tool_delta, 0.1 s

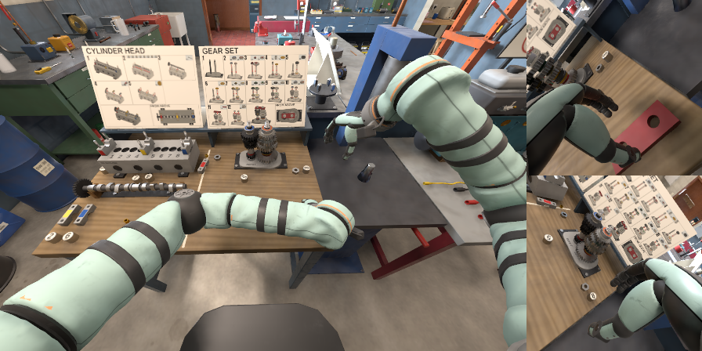R 187 287 349, 0 100 0, -36 0 93, 57, tips 12 5 104, 17 74 106, 3 74 105. L 137 492 252, 0 100 0, 2 0 -100, 57, tips 13 -4 104, 18 -74 105, 3 -74 105. Base. Head -1 41. Camera 548, 0 75 66, 100 0 0

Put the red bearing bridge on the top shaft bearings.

R500500500500500500501t500500500i500500500m500500500 L500500504500500500501t500500500i500500500m500500500 B500500500
